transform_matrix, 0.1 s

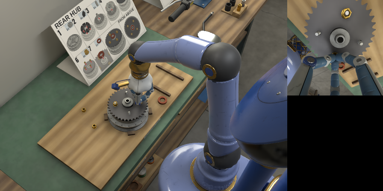R 422 -43 113, 0 0 -100, 50 -87 0, 1, tips 0 -7 143, 8 4 144, -8 4 145. Camera -63 538 1157, 37 -46 -80, -77 -63 0
matrix: 0.869 0.496 -0.003 0.422 0.496 -0.869 -0.004 -0.043 -0.004 0.003 -1.000 0.113; gripper: 0.001; thumb: 0.000 -0.007 0.143; index: 0.008 0.004 0.144; middle: -0.008 0.004 0.145

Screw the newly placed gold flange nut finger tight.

matrix: 0.895 0.445 -0.005 0.422 0.445 -0.896 -0.004 -0.043 -0.006 0.002 -1.000 0.109; gripper: 0.019; thumb: 0.000 0.010 0.132; index: -0.017 -0.009 0.124; middle: 0.019 -0.011 0.123
